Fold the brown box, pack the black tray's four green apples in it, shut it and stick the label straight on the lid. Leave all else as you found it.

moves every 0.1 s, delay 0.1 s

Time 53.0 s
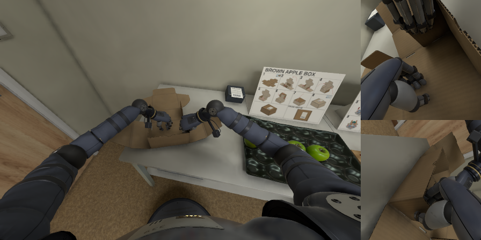C550 R507637349494596528402500479000t513537624i521550624m504550625r488550622l472550610e595603297 L475648361496600499405496468017t515469624i521436626m504437625r488437622l472435609e406597293

L500497499i501495501
L500486500
Rt503516495 L498474502t500503500i500500499m500497501r500497500l500497500
L492465505502501500500i499503498
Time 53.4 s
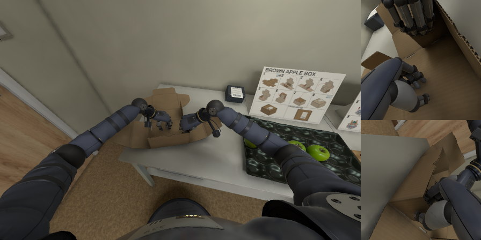C550 R507637348494596528402500479000t513537623i520550624m504550625r488550622l472550609e595603297 L475643360495600498405495468020t515469624i522431627m504437625r488437622l472435609e405594294

L486460508504502500500i499503498e486480504
L480459512506504499500
Rt504517494 L476462514507505499500i500501500
L475467519508504500500
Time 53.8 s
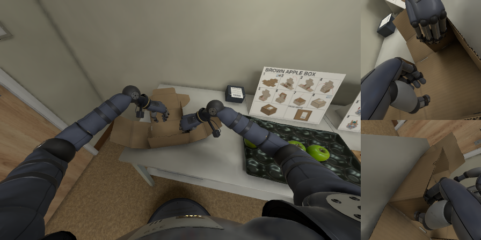C550 R507637348494596528402500479000t513537624i520550624m504550625r488550622l472550609e595603297 L468626364496600506404498472023t515472624i521434625m504435626r488435622l472433609e398587295

L475472525509505501500
L475483533510505501500
L476494538511505502500
L479504539511505502500
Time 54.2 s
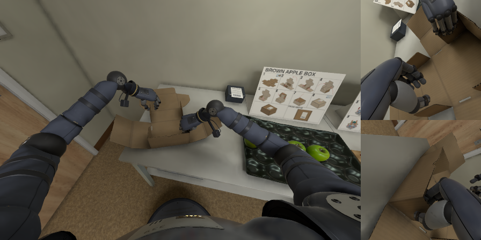C550 R507637348494596528402500479000t514537624i520550624m504550625r488550622l472550609e595603297 L457615377496598521402500479022t515472624i521435626m504434626r488435622l472432609e398582297

L482511537510504502500
L489520523507502502500
Rt505517494i500497499l499500500 L496525509503501501500
L499518502
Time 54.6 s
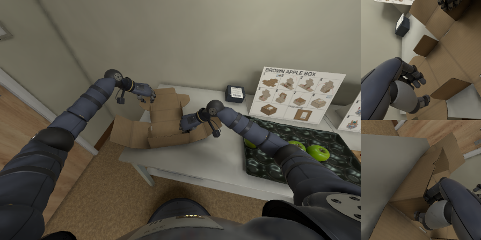C550 R507637348494596528402500479000t514537624i520550624m504550625r488550622l472550609e595603297 L451621389495594533401500484022t515472624i521435626m504434626r488435622l472432609e403583299

L500507501
hold
hold
hold
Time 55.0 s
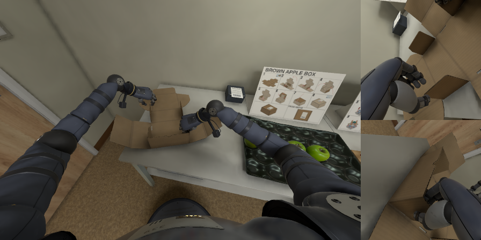C550 R507637348494596528402500479000t514537624i521550624m504550625r488550622l471550609e595603297 L451624389495594534401500484022t515472624i521435626m504434626r488435622l472432609e403584299

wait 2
L499502502
hold
L500501502
Rt506517494l500499500
hold
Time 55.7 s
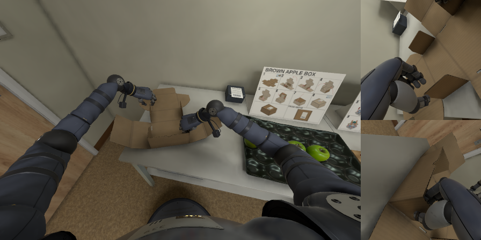C550 R507637348494596528402500479000t514537624i521550624m504550625r488550622l472550609e595603297 L450624389495594534401500484022t515472624i521435626m504434626r488435622l472432609e403584299

L500504501
L500510501
L500515501
L499515502
L499516502t500495500i500506500m500506500r500506500l501506500
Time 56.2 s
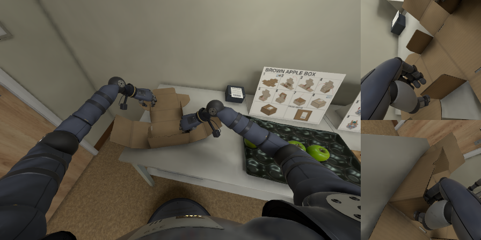C550 R507637348494596528402500479000t514537624i521550624m504550625r488550622l472550609e595603297 L451628389495594534401500484022t515472624i521435626m504434626r488435622l472432609e404586298

L499520501
L499518500t500495500i500506500m500506500r500506500l500506500
L499509501t500495500i500506500m500506500r500506500l500506500
Lt500495500i500506500m500506500r500506500l500506500
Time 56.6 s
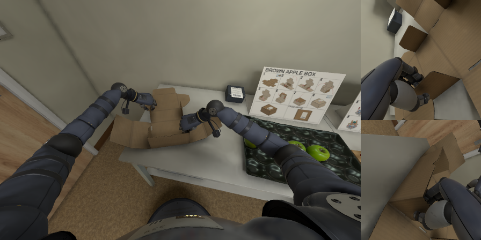C550 R507637348494596528402500479000t514537624i521550624m504550625r488550622l472550609e595603297 L450635389495594534401500484011t515467624i521441626m504441626r488441622l472439610e405589298

L500501501t500495500i500506500m500506500r500506500l500506500
Lt500495500i500506500m500506500r500505500l500505500
Lt500495500
Lt501495498i500503498m500502498r500506499l500506500
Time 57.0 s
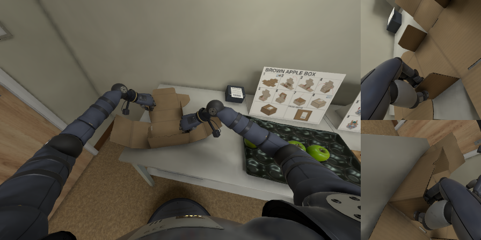C550 R507637348494596528402500479000t514537624i521550624m504550625r488550622l472550609e595603297 L450635389495594534401500484001t515463625i521447626m504447626r487447622l472446610e405589298

Rt507517494i500498500r500496498l501499500 Lt501488495i499505497m500502497r500503499
L500501500501500500500t502482492i499508496m501504497r501503498
L500499497502500500500t502481493r501503499e492499496
Ri500497499l500498499 L500496494503500501500r501504498
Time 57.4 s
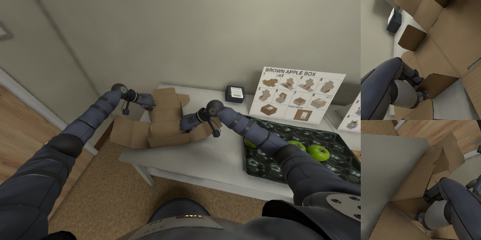C550 R507637348494596528402500479000t515537624i521551625m504550625r487550621l472550610e595603297 L450635389495594535401500484000t515462624i521448625m504448625r487448622l472451610e404589297

Rr501497498 L501494490505500501500t502483494r500503498
Rl499499500 L502494486507500501500r501504498
L502493482509500501500r501503499
Rr500497499 L502494479510500501500
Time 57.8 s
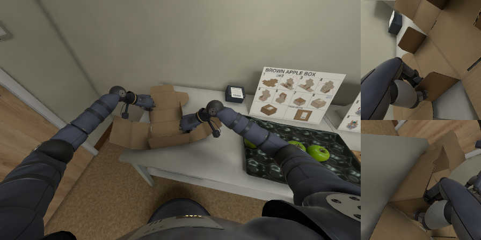C550 R507637348494596528402500479000t515537624i521550625m504550625r488550621l472550610e595603297 L450632384493590544401499484000t515461624i521448625m504448625r487448622l472451610e396591290

Rm500498499r500498499 L503495476510500501500
Rl500498499 L504498474510500501500
Ri500499499r501497498 L505502474511500501500r500505497
L506505474511500501500
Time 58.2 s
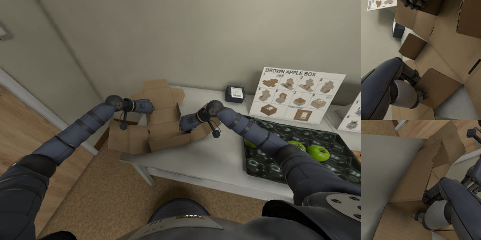C550 R507637348494596528402500478000t515536624i521549624m504550625r487551621l472551610e595603297 L451630374490581558401499484000t514462624i521448625m504448625r488447623l472451610e387594278

Rr501497499 L507508474511500501500
L507511475510501501500t505482493r501502499
Rr500497499 L506515476509501502500
L505519479508500502500
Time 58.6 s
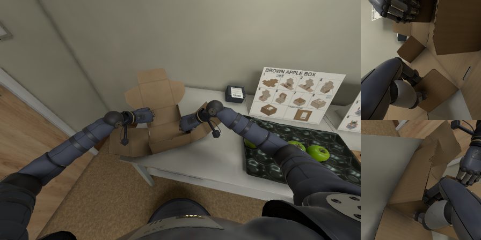C550 R507637348494596528402501478000t515536624i521550624m504551625r488552621l472552610e595603297 L453631365489569572401500484000t510462624i521447626m504448625r487448621l472451610e383599267

L503521483507500501500t511482493
L502521488504501501500t508483494i499510496
L500520493501500501500
L499520497497500500500
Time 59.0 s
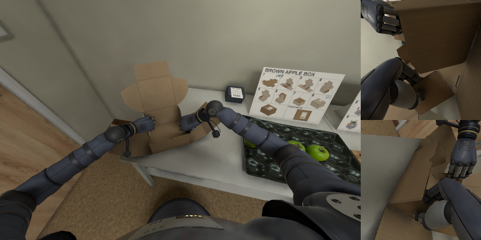C550 R507637349494596528402501478000t515536624i521550624m504551625r487552621l472552610e594603298 L454634359488558580401500484000t508461623i521447626m504448625r488448621l470450610e383604260

L499522498492500499500
L499523498490500499500
L498523499490500499500
L497522501491500500500
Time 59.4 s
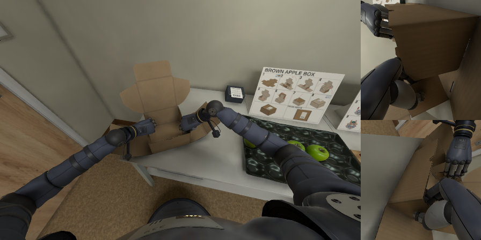C550 R507637349494596528402500479000t515536624i521550624m504551625r487551621l472551610e594603298 L455637356488564576401501484000t507462623i521446626m505448625r488449621l471450610e382603260

hold
Rt507517494m501497499 Lt506484495m500504498l501501499
hold
hold
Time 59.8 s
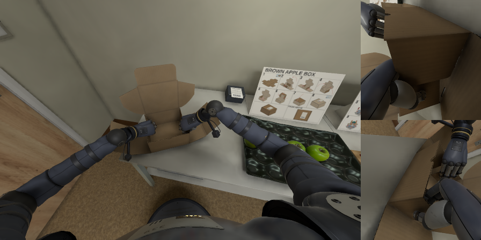C550 R507637349494596528402500479000t515537624i521551624m504551625r487551621l472551610e594603297 L455640355488567573401500484000t510461623i521445626m504448625r488450621l472451609e382603261

Rt503509497i500499499m500498499r500499499l500498499
Rt499500500i500499500m499500500r500500501l499500500
Rt500498500i500502500m499502500r500502500l500502500 Lt504485495i499512495
Rt500497500i500503500m500503500r500503500l500503500
Rt501497500i500504500m500504500r500505500l501504500
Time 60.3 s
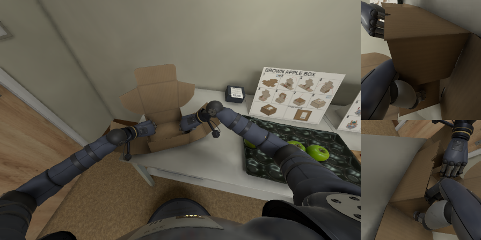C550 R507639348495596527402500479002t514535624i521552624m503552625r487552621l471552610e595603297 L455640355488567573401500484000t510460623i520445626m504448625r488450621l472451609e383603261

Rt500493500i500510501m500511500r500511500l500512500
Rt500485500i500518501m500516500r500517500l500520500
Rt500478500i500522501m500525500r501519500l500525500 Lt503485495l501500500
Rt500478500i500523500r500521501l500519500
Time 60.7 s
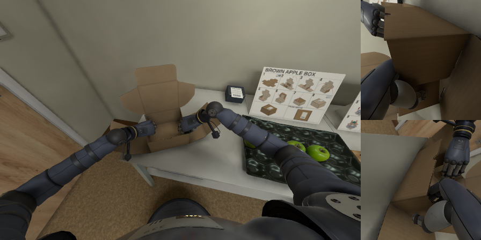C550 R507639348495596527402500479025t515525624i521566625m504566625r487566621l472568610e595603296 L455640355489568573401500484000t510460623i520445626m504448625r488450621l472451609e382603261

Rt500487500i500516500m500516500r500516500l501513500
Rt500494500
Rl501505499
Rl500504499
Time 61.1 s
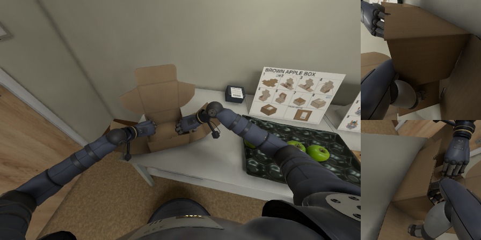C550 R507639348495596527402500479062t515508624i521585625m504585625r487585621l472585610e595603296 L455640355489568573401500484000t509460623i520445626m504448625r488450621l473451609e382603261

Rl500503499 Lt502485495m500505498
hold
hold
R500493501
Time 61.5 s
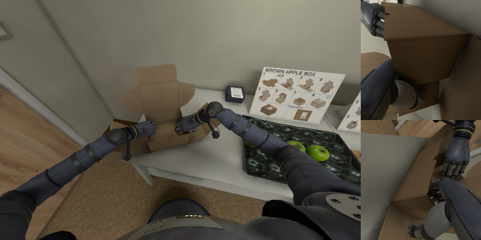C550 R507639348495596527402500479062t515508624i521585625m504585625r487585621l473588609e595603296 L455640355489568573401500484000t509460623i520445626m504448625r488450621l473451609e382603261

R500480501
R500466502
R500456503499500500500 Lt501485495l499500500
R503453508495499501500
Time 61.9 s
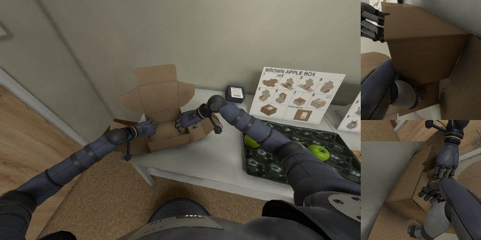C550 R507625348494596527402500480062t515508624i521585625m504585625r487586621l473588609e595599300 L455640355489568573401500484000t509460623i520445626m504448625r488450621l472451609e382603261

R508455515489498502500
R517463522486498504500 Ll501501500
R530474525486499504500
R541485525489501504500
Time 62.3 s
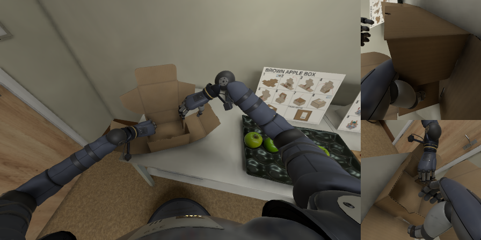C550 R515608355489599508403491478062t515508624i521585625m504585625r487586621l473588609e594590307 L455640355489568573401501484000t508460623i520445626m504448625r488450621l472451609e383603261

R547494523492502504500
R549500521494501503500
R549502520495501503500
R548505519496501503500
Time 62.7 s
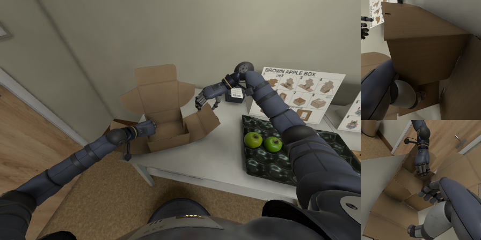C550 R537607364483599499403483481062t515508624i521585625m504585625r487586621l473588609e599587306 L455640355489568573401500484000t508460623i520445626m504448625r488450621l472451610e382603261

R548509518497500504500
R548514517498500505500
R546520515498500505500
R536529512498499505500
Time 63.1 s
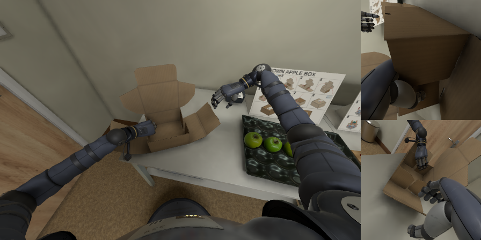C550 R558612371475597495405474482062t515508624i521585625m504585625r487586621l473588609e601585306 L455640355489568573401500484000t508460623i520445626m504448625r488450621l472451610e382603261

R520541508499499505500 Lt500486494m501505497l499500500
R506545504499500505500
R498541501499500504500
R497528500 Lt501486495l502501499
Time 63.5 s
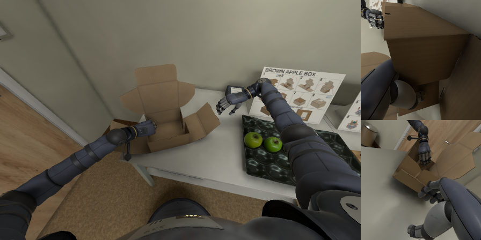C550 R562630372467594493408466482062t515508624i521585625m504585625r487586621l473588609e596589307 L455640355489568573401500484000t508461623i520445626m505448625r488450621l471451610e382603261

R498512501
R499503501
R499501501500500500500 Ll500501500
hold
R493503499500500501500
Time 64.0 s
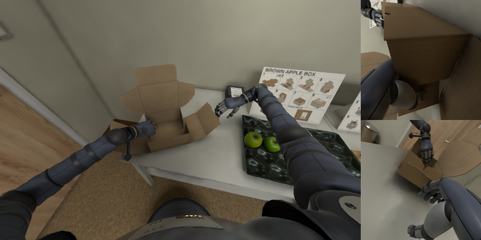C550 R562633372467594493408466482062t515508624i521585625m504585625r487586621l473588609e595590307 L455640355489568573401500484000t508461623i520445626m505448625r488450621l472451609e382603261

R480508495499500502500
R468510492499500503500
R461506490499499505500e498515491
R462496491499499506500
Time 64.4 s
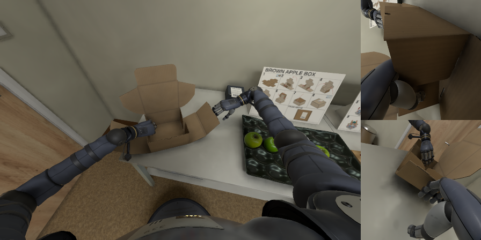C550 R552636369463593493409462482062t515508624i521585625m504585625r487586621l473588609e594595304 L455640355489568573401500484000t508461623i520445626m505448625r488450621l471452609e382603261

R468484493499499506500
R472477494499498506500
R472477494498497506500
R470480494498497507500m501500500 Ll500499500
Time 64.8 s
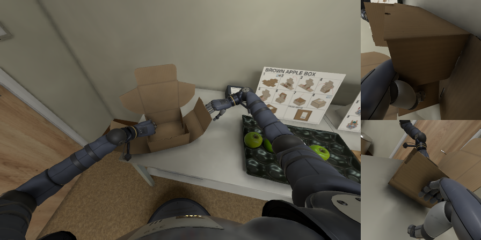C550 R537628365455589490413454480062t515508624i521585625m504585625r487586621l473588609e592598303 L455640355489568573401500484000t508461623i520445626m505448625r488450621l471452609e382603261

R468484494498498507500m501501500
R466489493498498507500
R465493492498498507500 Lm500504498l501501500
R465496492498499506500
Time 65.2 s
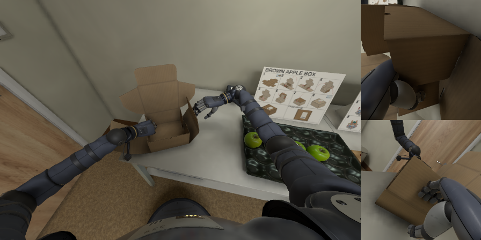C550 R523621362447583486419445478062t515508624i521584625m505586625r487586621l473588609e587602303 L455640355489568573401500484000t508461623i520445626m505448625r488450621l471451609e382603261

R464499492498500505500e489509498
R464504491499500502500i500502500m499500500
R465510491501500498500
R472516493502500493500
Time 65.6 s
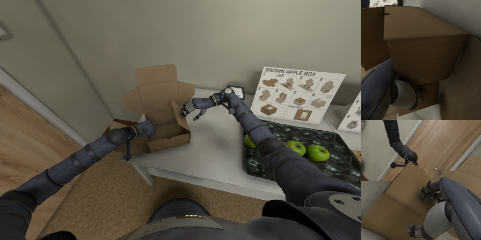C550 R507621357443581484422441479062t515508624i521585625m504585625r487586621l473588609e581605303 L455640355489568573401500484000t508461623i520445626m504448625r488450621l472451609e382603261

R482521496503500490500
R491520499503500488500t500504500i500499500m500499500r500498500l500497500
R496516500503500487500t501511500i500495500m500497500r500494500l500495500
R498513501504500487500t501508500i500496500l500495500
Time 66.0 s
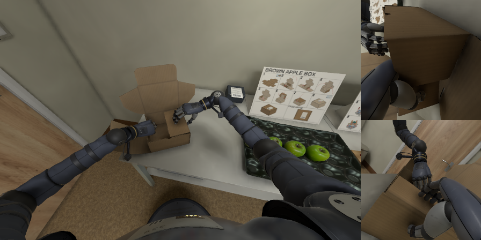C550 R500629356456589488414455476061t515509624i521586625m504586625r487585621l473586609e580605304 L455640355489568573401500484000t508461623i520445626m504448625r488450621l472451609e382603261

R498513501504500487500t500507500i500496500m500496500r500495500l500496500
R498513501503500487500t500505500i500495500m500496500r500497500l500496500
R498513501503500487500t500505500m500496500r500497500l500496500
R498512501504500487500t500505500i500496500r500497500
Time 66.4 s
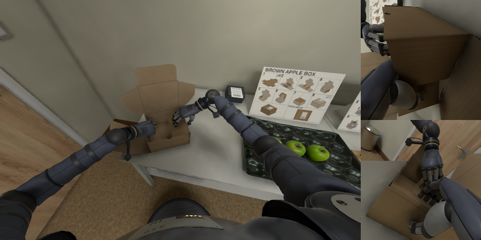C550 R501634356475597493407474474050t515516624i521581625m504581625r487579621l473581609e579602307 L455640355489568573401500484000t508461623i520445626m504448625r488450621l472451609e382603261

R499511501504500487500t500506499i500496500m500497500r500496500l500497500
R500510501503501488500t500506499i500496500m500497500l500497500
R501510501502500490500t500507499i500495500m500496500r500497500l500497500
R501510502502500492500t500508499i500495499m500496500r500497500l499497500
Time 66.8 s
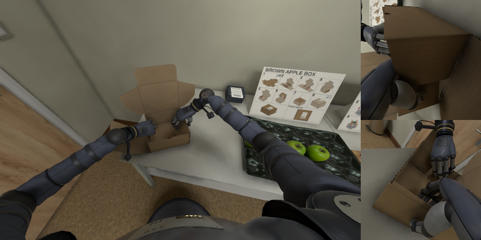C550 R501638356493600498404493474042t515520624i521577625m504577625r487575621l473577609e578600309 L455640355489568573401500484000t508461623i520445626m504448625r488450621l472451609e382603261

R502510502501500495500t500508499i500494499m500496500r500497500l499497500
R503509502t500509499i499494499m500496500r500496500l500496500
R504509502500500499500t500509499i499494500m500496500r500498500
R504510502t501510498i500493499m500496499l500497500
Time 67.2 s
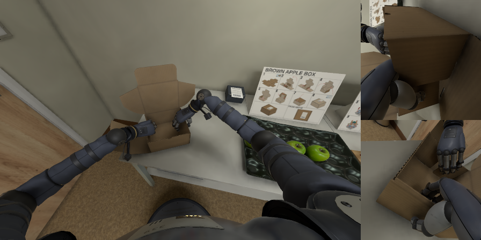C550 R502641357499600500404499474032t515526623i521572625m504573625r487571621l472573609e578600309 L455640355489568573401500484000t508461623i520445626m504448625r488450621l472451609e382603261

R504510502t501510498i500492499m500495499r501498500l500497500
R505510502t501511498i500492499m500495499l500497500
R506511502t501510498i500492499m500495500
R505511502t501510498i500492499m500495500r500498500l500498500
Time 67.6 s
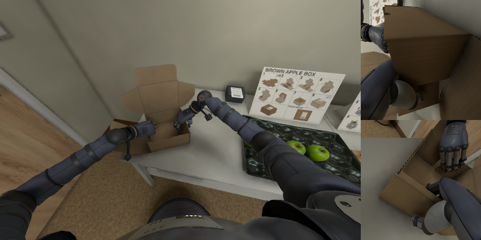C550 R504643357500600500404500474021t515532622i521568624m504569624r488569621l473569609e578601308 L455640355489568573401500484000t508461623i520445626m504448625r488450621l472451609e382603261

Rt500510497i500491498m500495499l500497500
Rt500510497i499490498m501494499r500498500l500497500
Rt500512497i499490498r500498500l500497500
Rt501513496m500495499
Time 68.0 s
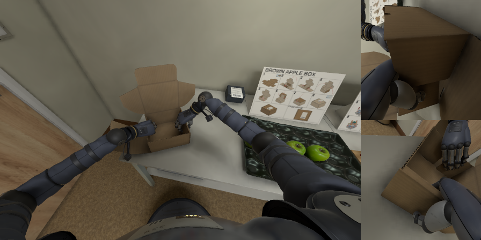C550 R505645357500600500404500474014t515535622i521564624m504565624r488567621l473566609e578601308 L455640355489568573401500484000t508461623i520445626m504448625r488450621l472451609e382603261

Rt501514495i500490497m500495498r500498500l500498500
Rt501516495i500489497m500494499r500498499l500498500
Rt501517494i500488496m500494498r500497499l500498500
Rm500494498
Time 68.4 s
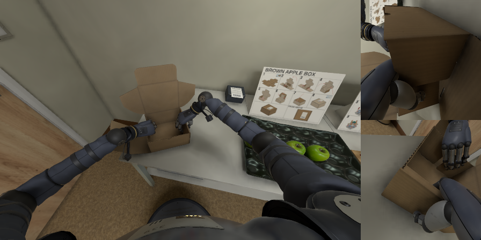C550 R505645357500600500404500474011t515537622i521562624m504563624r488565621l473564609e578601308 L455640355489568573401500484000t508461623i520445626m504448625r488450621l472451609e382603261

Rt502519493i499488496m500493498l500498500
Rt502520492i499487496r500499500
Rt502521492
Rt502522490i500486495m501492497r500499500l500499500
